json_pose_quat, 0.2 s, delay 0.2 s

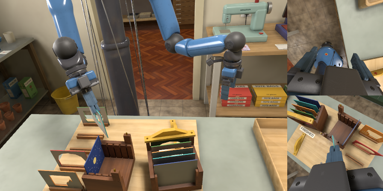R 575 -123 243, 48 24 -84, 39 -92 -4, 1. L 469 432 122, 0 0 -100, 71 -71 0, 94. Base. Camera 1178 -28 675, -82 10 -57, 19 98 -11
{"right": {"position": [0.575, -0.123, 0.243], "rotation": [0.073, -0.942, -0.186, -0.269], "gripper": 0.001}, "left": {"position": [0.469, 0.432, 0.122], "rotation": [0.001, -0.924, -0.383, -0.001], "gripper": 0.094}, "base": [0.000, 0.000, 0.000]}

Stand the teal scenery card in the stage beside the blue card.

{"right": {"position": [0.627, -0.117, 0.251], "rotation": [0.030, -0.960, -0.037, -0.276], "gripper": 0.000}}
